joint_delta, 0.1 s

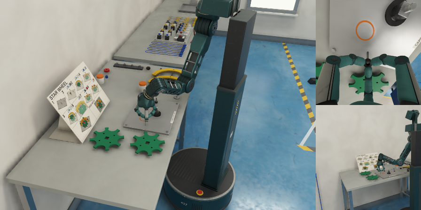R joints -80 23 96 -40 -104 -119, 220 412 62, 0 0 -100, -100 -6 0, 14, tips 0 -17 136, 14 8 136, -12 7 136. Torso joints 711. Base. Camera -468 1558 1053, 39 -73 -56, -87 -49 2

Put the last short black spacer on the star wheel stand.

R500494486503515513486t500505497i493495495m508495494 B500500500
